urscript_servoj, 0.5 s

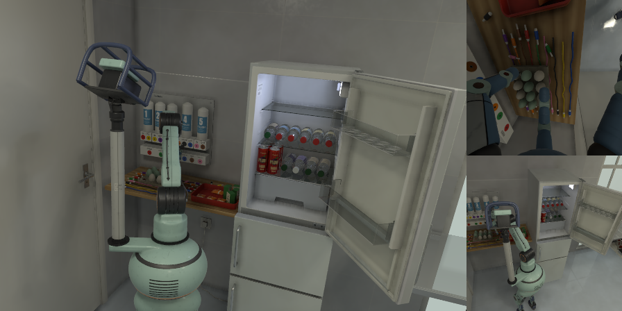R joints -10 32 73 -10 59 -108, 632 73 218, 23 -10 -97, -51 84 -21, 100, tips 0 -54 146, 97 56 127, -7 4 147. Torso joints 317. Base. Camera -1366 -150 925, 95 -7 -31, -5 -100 7
servoj([-0.1720, 0.5641, 1.2764, -0.1807, 1.0236, -1.8817])
rq_move(75)
set_thumb([0.000, -0.054, 0.146])
set_index([0.097, 0.056, 0.127])
set_middle([-0.007, 0.004, 0.147])
set_torso([0.317])
set_base([0.000, 0.000, 0.0000])

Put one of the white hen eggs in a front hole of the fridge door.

servoj([-0.2007, 0.8097, 1.0663, -0.2155, 0.9296, -1.9541])
rq_move(77)
set_index([0.098, 0.056, 0.126])
set_middle([-0.007, 0.004, 0.146])
set_base([0.000, 0.000, -0.0004])
